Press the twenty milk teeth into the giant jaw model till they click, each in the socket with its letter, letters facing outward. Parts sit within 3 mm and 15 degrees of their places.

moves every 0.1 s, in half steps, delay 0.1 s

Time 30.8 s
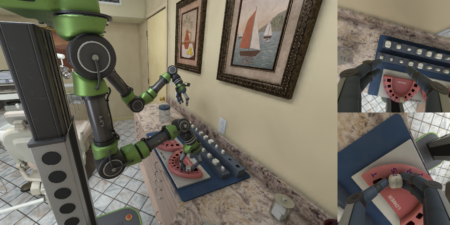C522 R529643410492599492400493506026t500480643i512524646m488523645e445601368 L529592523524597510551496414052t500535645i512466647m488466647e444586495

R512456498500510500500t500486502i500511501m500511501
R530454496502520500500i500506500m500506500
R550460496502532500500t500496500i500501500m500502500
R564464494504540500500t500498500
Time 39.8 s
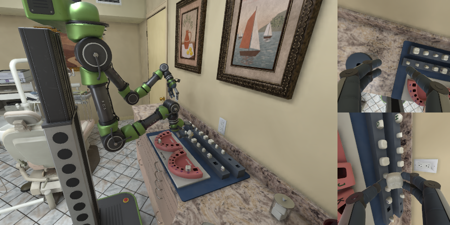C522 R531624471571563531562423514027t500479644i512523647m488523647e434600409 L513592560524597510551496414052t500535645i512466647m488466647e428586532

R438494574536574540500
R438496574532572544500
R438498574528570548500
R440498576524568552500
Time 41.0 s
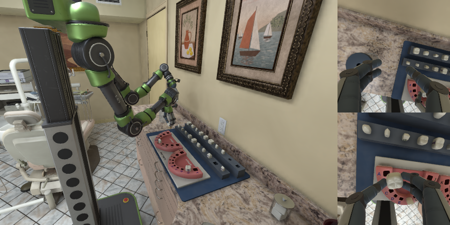C522 R501627507510599495555490417027t500479644i512523647m488523647e452593432 L513592560524597510551496414052t500535645i512466647m488466647e428586532

R492504506500506510500
hold
hold
hold
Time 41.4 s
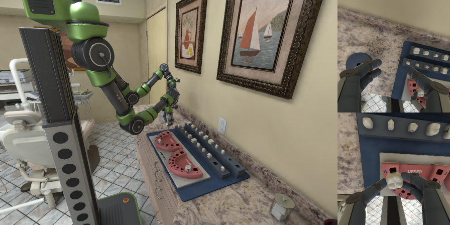C522 R500628508503600494552493415027t500479644i512523647m488523647e452593433 L513592560524597510551496414052t500535645i512466647m488466647e428586532

hold
hold
R500500496
hold
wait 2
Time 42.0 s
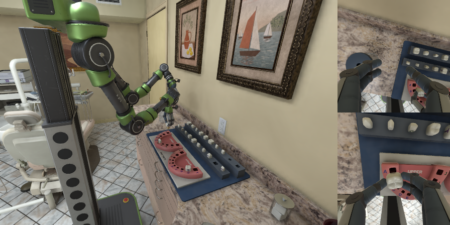C522 R500628508503600494552493415027t500479644i512523647m488523647e452593433 L513592560524597510551496414052t500535645i512466647m488466647e428586532

R498510498500500498500
R498524496498500496500
R496540496496500496500
R496546496496500496500
R498546498
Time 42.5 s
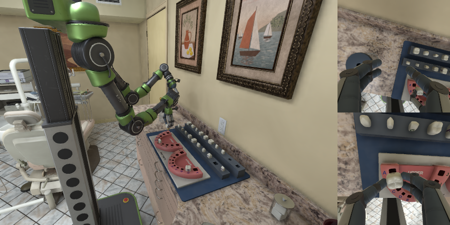C522 R500632508505600492552491415027t500479644i512523647m488523647e451593432 L513592560524597510551496414052t500535645i512466647m488466647e428586532

R498540498t500523491i500477491m500477491
R498536498
R498532498
R500530498
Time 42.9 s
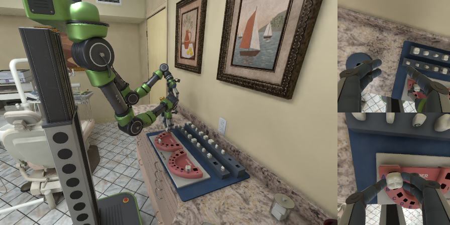C522 R500639508506599492552490415027t500478645i512523646m488523646e451594431 L513592560524597510551496414052t500535645i512466647m488466647e428586532

R500526498
R500524498
R498524496
hold
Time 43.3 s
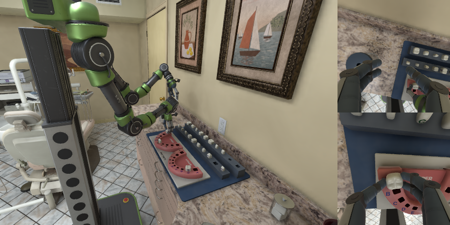C522 R500643508506600492552490415027t500478645i512522646m488522646e450594431 L512592560524597510551496414052t500535645i512466647m488466647e428586532

Rt500525489i500480493m500479493
hold
R500520496
hold
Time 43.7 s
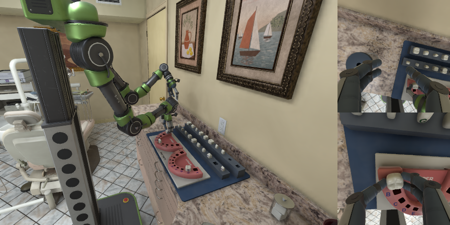C522 R499643508506600492552490415027t500480644i512523646m488523646e450594431 L512592560524597510551496414052t500535645i512466647m488466647e428586532

hold
R500512494t500512496i500489497m500489497
R500506494t500499500i500499500m500499500
R500502494t500499500i500501500m500501500
R500496496t500498500i500503500m500502500
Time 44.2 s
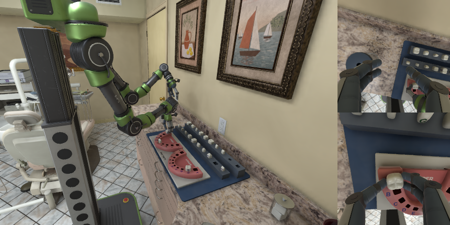C522 R500643508506599492552490415029t500478644i512524646m488524646e450594431 L512592560524597510551496414052t500535645i512466647m488466647e428586532

R498486496t500497500i500504500m500504500
R500472496t500493500i500507500m500507500
R510456492t500491501i500505500
R528446486500502500500
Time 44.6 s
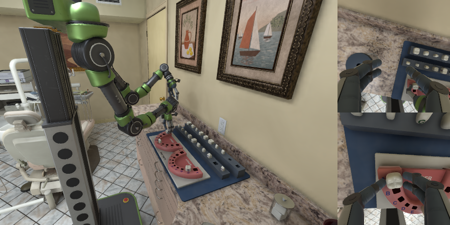C522 R500641508506599492552490415037t500474644i512528646m488528646e450594431 L513592560524597510551496414052t500535645i512466647m488466647e428586532

R556446476500504498500t500497501
R584452468502508498500t500499501m500500501
R606462460504508498500
R616472454504510498500
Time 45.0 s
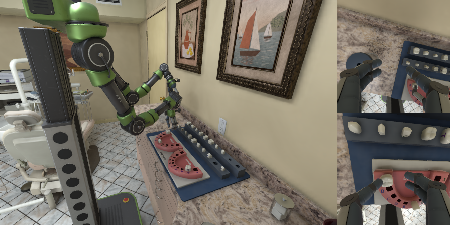C522 R508633505506599492550490414047t500467645i512531646m488532646e455592432 L513592560524597510551496414052t500535645i512466647m488466647e428586532

R620480452504510496500
R620484452504510496500
R618488452504510496500
R618490454504510494500
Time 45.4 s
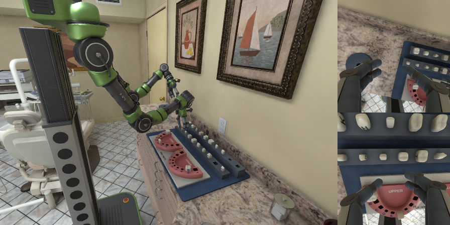C522 R528629498507600494545492411047t500467646i512531646m488532647e465588433 L513592560524597510551496414052t500535645i512466647m488466647e428586532

R620494454502510494500
R620496454502510494500
R614498454502508496500
R604500458504508496500
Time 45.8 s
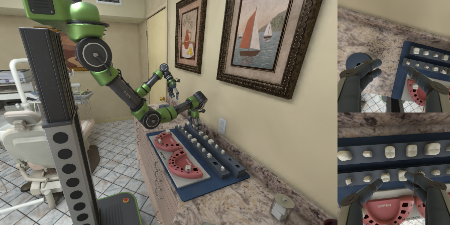C522 R548628490509599495540492409047t500467646i512531646m488532647e476582433 L513592560524597510551496414052t500535645i512466647m488466647e428586532

R580502468
R554504476502504496500
R528502486
hold
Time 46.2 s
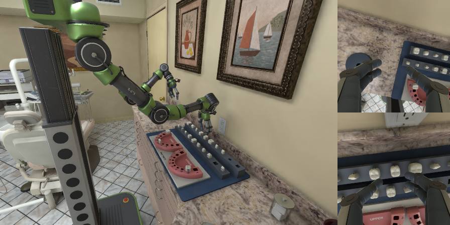C522 R564629484510599497536493407047t500467646i512531646m488532647e487575432 L513592560524597510551496414052t500535645i512466647m488466647e428586532

hold
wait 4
R496500500
hold
hold
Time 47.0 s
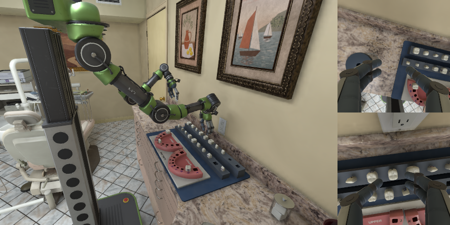C522 R565629484511599497536493407047t500467646i512531646m488532647e487575432 L513592560524597510551496414052t500535645i512466647m488466647e428586532

R498498500
hold
hold
R498510498t500504500i500496501m500495500
R498522500t500505500m500494500
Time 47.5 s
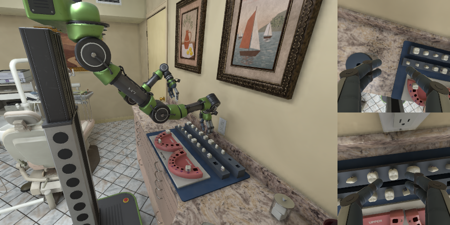C522 R565629484511599497536493407047t500467646i512531646m488531647e487574432 L513592560524597510551496414052t500535645i512466647m488466647e428586532

R498538500500498502500t500505500i500495500m500494500
R498546500t500505500i500494500m500494500
R498544500t500505500i500494500m500494500
R498536498t500505500i500494500m500494500
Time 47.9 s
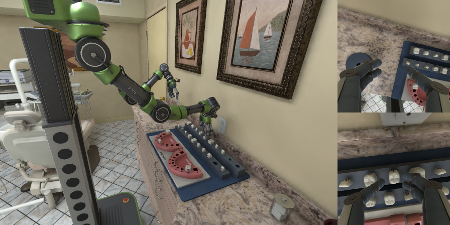C522 R565637485510599496537493407032t500475646i512524647m488523647e488573433 L513592560524597510551496414052t500535645i512466647m488466647e428586532

R498522498t500505500i500494500m500494500
Rt500505500i500494500m500494500
Rt500505500i500494500m500499500
Rt500501500i500499500m500499500
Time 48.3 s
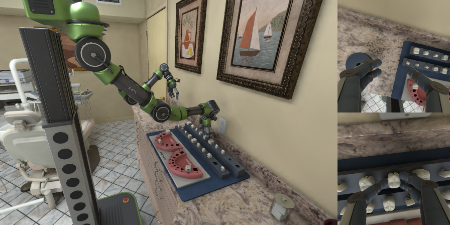C522 R565639484511599497537493407022t500479646i512519647m488519647e488573433 L513592560524597510551496414052t500535645i512466647m488466647e428586532

Rt500510496i500492497m500491497
R496500500t500520491i500485494m500483494
R496486500t500526487i500479491m500478491
R496470498
R494456498504492496500i500479491
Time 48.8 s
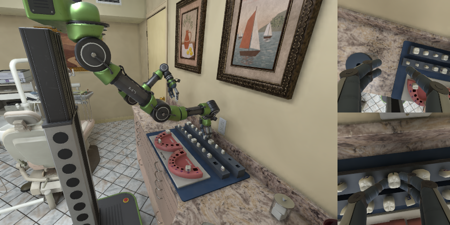C522 R565639484510599496537493407019t500482644i512518647m488518647e488574433 L513592560524597510551496414052t500535645i512466647m488466647e428586532

R488452496506480490500t500523489m500478491
R476462492508460480500
R466472488510440472500
R460482484510426464500
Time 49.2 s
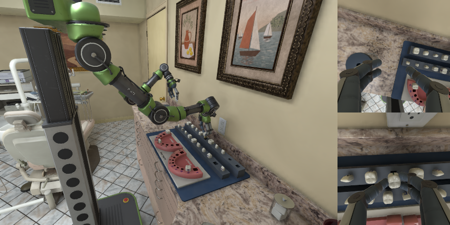C522 R564632484516599501545493411019t500482644i512518647m488518647e485577431 L513592560524597510551496414052t500535645i512466647m488466647e428586532

R458486482508420460500
R456490484502418456500
R456492484498416454500
R454492486492416454500
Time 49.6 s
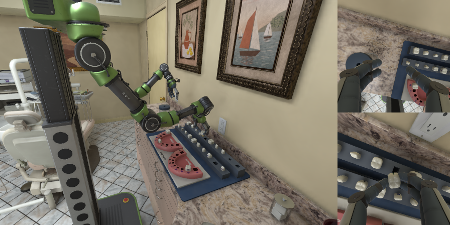C522 R558630482534593516577483438019t500482644i512518647m488518647e474586426 L513592560524597510551496414052t500535645i512466647m488466647e428586532

R454494486488418454500
R454494486484420454500
R456496484480420452500
R456496484476420452500
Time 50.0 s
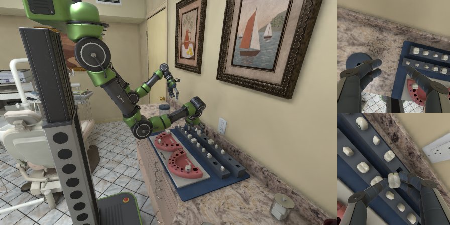C522 R551629480547583531588457481019t500482644i512518647m488518647e464592422 L513592560524597510551496414052t500535645i512466647m488466647e428586532

R454496486470422454500
R454496486466424456500
R454494486462424458500
R456494486458424460500
